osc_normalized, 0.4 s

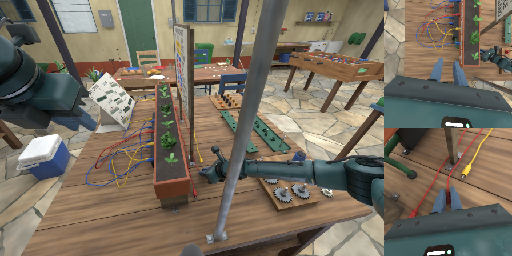R 558 -51 21, 48 53 -70, 75 -67 1, 13. L 371 224 408, 51 1 -86, 0 -100 -1, 25. Base. Head 0 35. Camera 118 0 579, 81 0 -58, 0 -100 0

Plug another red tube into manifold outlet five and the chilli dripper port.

[-0.300, -0.345, 0.055, -0.004, 0.005, -0.398, 0.99, 0.000, 0.000, 0.000, 0.000, 0.000, 0.000, 0.54, 0.000, 0.000, 0.000, 0.000, 0.000]
